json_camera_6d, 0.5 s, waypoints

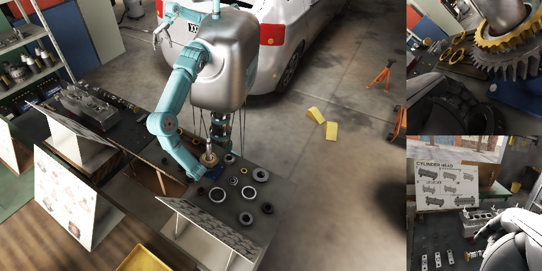R -238 -522 1424, 17 93 31, -97 22 -14, 54, tips 15 0 124, 15 94 125, 6 44 74. L -59 215 1278, 4 68 74, 48 63 -61, 60, tips 16 -9 125, 23 -84 125, 7 -85 125. Base. Camera 1105, -4 -67 -74
{"right": {"position": [-0.238, -0.522, 1.424], "rotation": [0.200, 0.279, -0.939, -0.965, 0.219, -0.141], "gripper": 0.054, "thumb": [0.015, 0.000, 0.124], "index": [0.015, 0.094, 0.125], "middle": [0.006, 0.044, 0.074]}, "left": {"position": [-0.059, 0.215, 1.278], "rotation": [0.875, -0.380, 0.300, 0.482, 0.632, -0.606], "gripper": 0.060, "thumb": [0.016, -0.009, 0.125], "index": [0.023, -0.084, 0.125], "middle": [0.007, -0.085, 0.125]}, "base": [0.000, 0.000, 0.000]}

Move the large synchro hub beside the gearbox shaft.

{"right": {"position": [-0.238, -0.522, 1.424], "rotation": [0.200, 0.279, -0.939, -0.965, 0.219, -0.141], "gripper": 0.053, "thumb": [0.015, 0.000, 0.124], "index": [0.015, 0.093, 0.125], "middle": [0.006, 0.043, 0.074]}, "left": {"position": [-0.059, 0.215, 1.277], "rotation": [0.875, -0.379, 0.301, 0.482, 0.632, -0.606], "gripper": 0.072, "thumb": [0.016, -0.002, 0.124], "index": [0.024, -0.092, 0.125], "middle": [0.007, -0.092, 0.125]}, "base": [0.000, 0.000, 0.000]}
